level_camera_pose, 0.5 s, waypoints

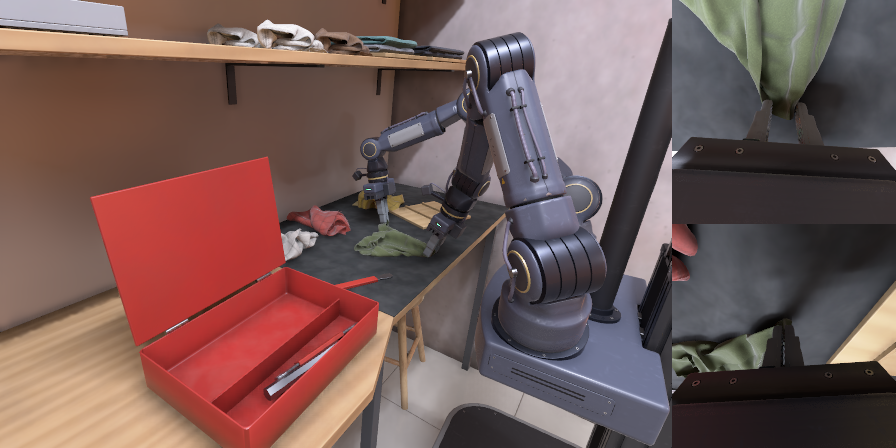R 165 437 1132, 20 97 -17, 65 0 76, 2. L 271 446 928, -25 94 23, 67 0 74, 28. Base. Camera 471, 1 38 93, 100 -2 0
R541609533520597483565500576002 L568612482475594523567500574028 B500500500

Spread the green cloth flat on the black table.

R541609533520597483565500576001 L568605481475594524567499574028
